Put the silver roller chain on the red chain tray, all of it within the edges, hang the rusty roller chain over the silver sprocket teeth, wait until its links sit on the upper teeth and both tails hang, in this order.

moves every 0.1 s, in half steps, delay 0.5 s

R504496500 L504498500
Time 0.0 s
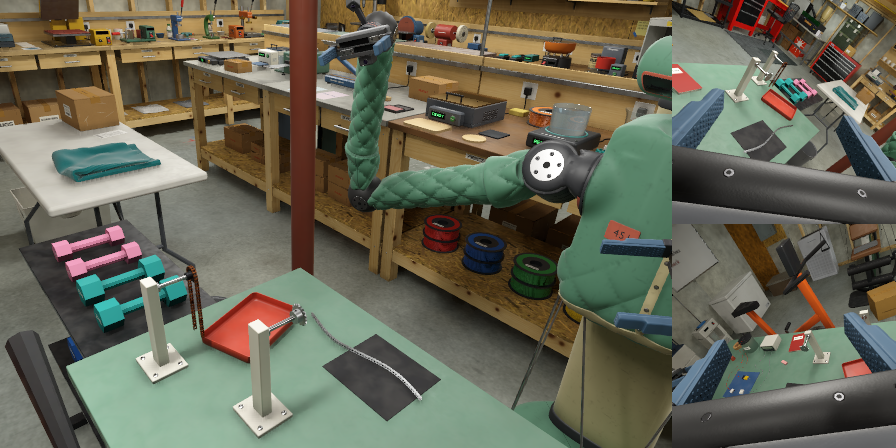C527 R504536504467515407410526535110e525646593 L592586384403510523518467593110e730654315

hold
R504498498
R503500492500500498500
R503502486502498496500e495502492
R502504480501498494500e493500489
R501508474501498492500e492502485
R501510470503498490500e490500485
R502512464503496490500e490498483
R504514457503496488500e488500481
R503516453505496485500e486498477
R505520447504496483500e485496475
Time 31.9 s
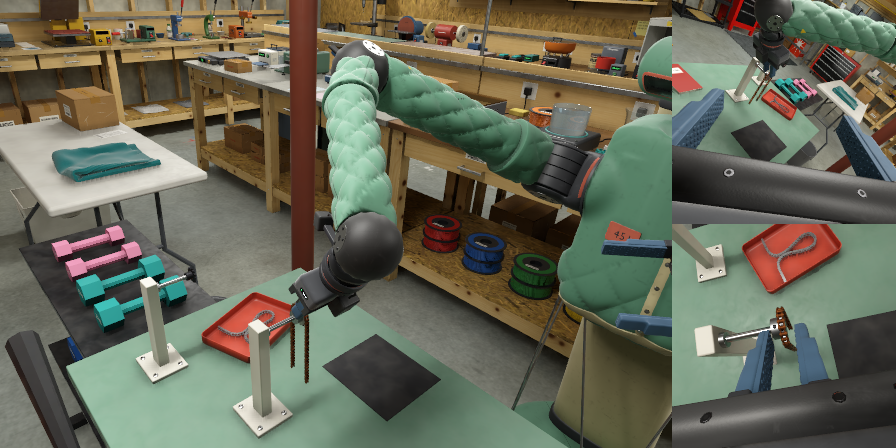C527 R492619407459580544573500568033e513540506 L592586383403510523518467592110e729654315

R526426477500500500511
R518444484
R513462491
R506480497
hold
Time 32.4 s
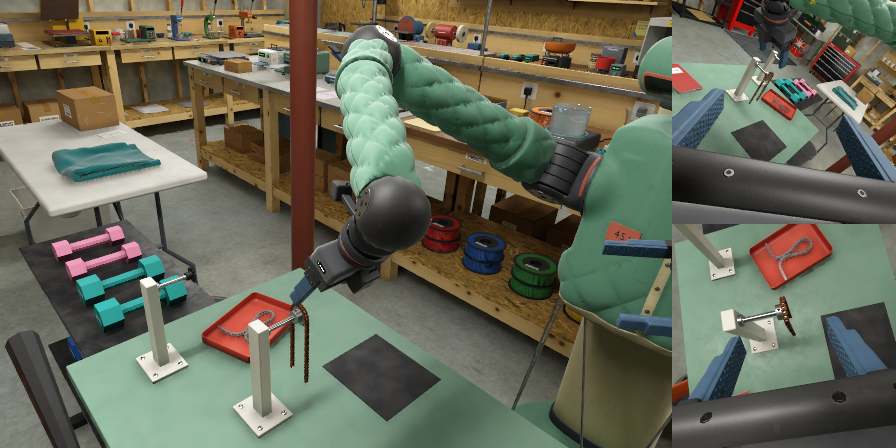C527 R498602400459580544573500568081e519532501 L592586383403510523518467592110e729654315

hold
hold
hold
hold
hold
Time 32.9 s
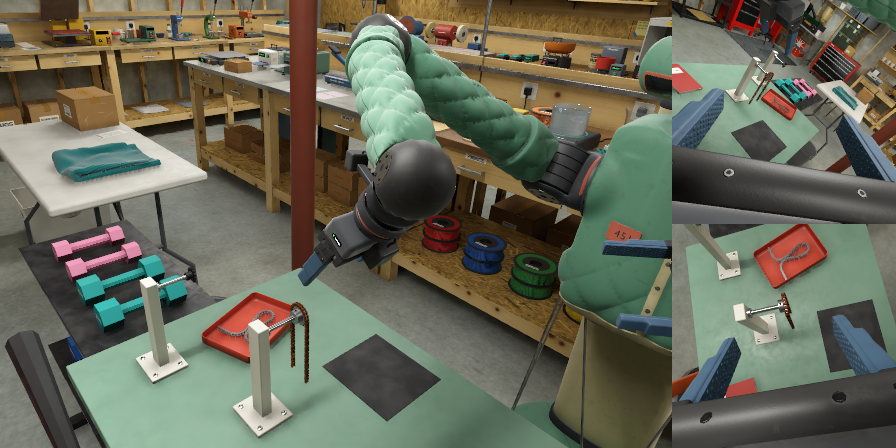C527 R501594397459580544573500568090e521529499 L592586383403510523518467592110e729654315

hold
hold
hold
hold
hold
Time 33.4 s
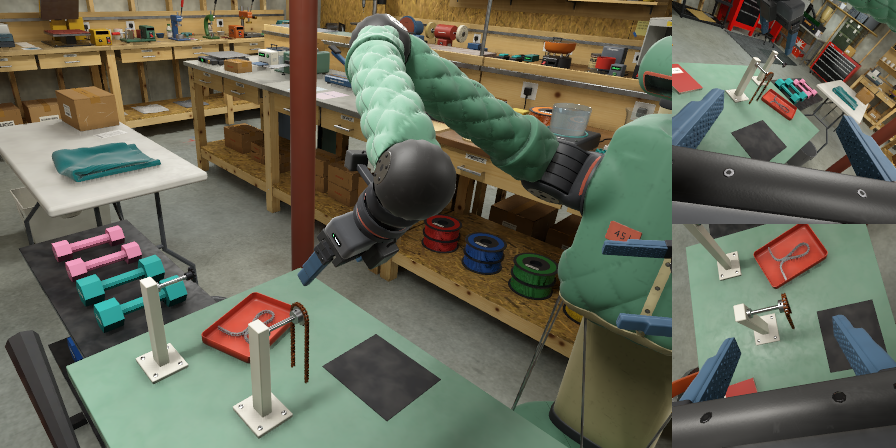C527 R501594397459580544573500568090e521529499 L592586383403510523518467592110e729654315

hold
hold
hold
hold
hold
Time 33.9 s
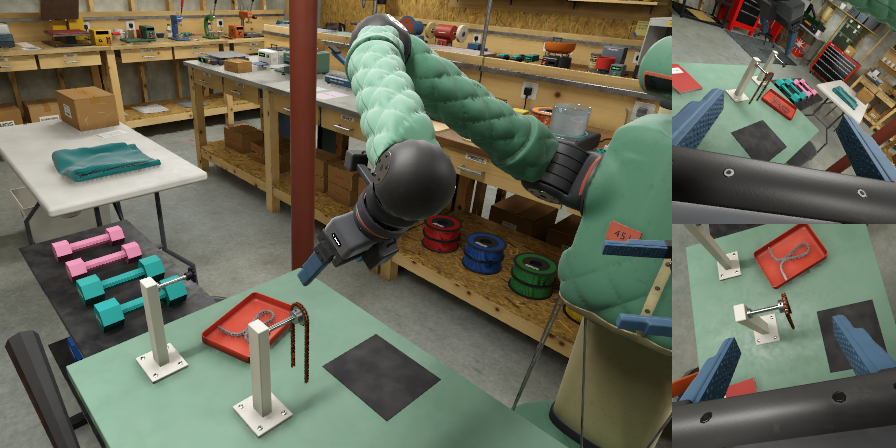C527 R501594397459580544573500568090e521529499 L592586383403510523518467592110e729654315

hold
hold
hold
hold
hold
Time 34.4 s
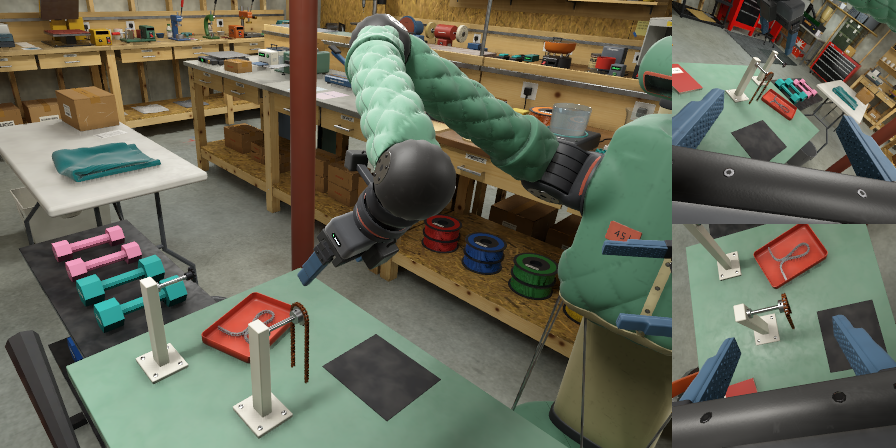C527 R501594397459580544573500568090e521529499 L592586383403510523518467592110e729654315

hold
hold
hold
hold
hold
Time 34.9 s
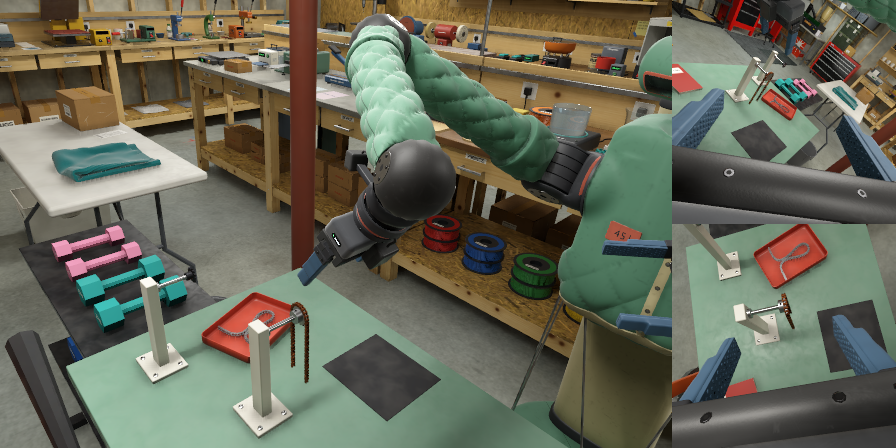C527 R501594397459580544573500568090e521529499 L592586383403510523518467592110e729654315

hold
hold
hold
hold
hold
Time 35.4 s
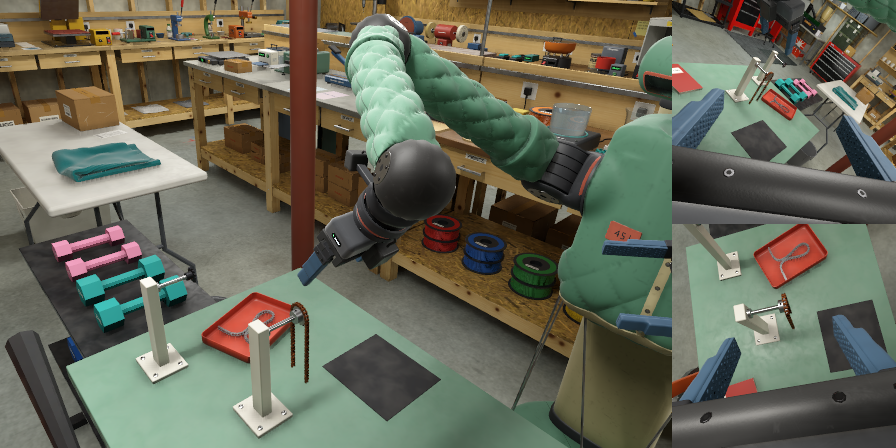C527 R501594397459580544573500568090e521529499 L592586383403510523518467592110e729654315

done
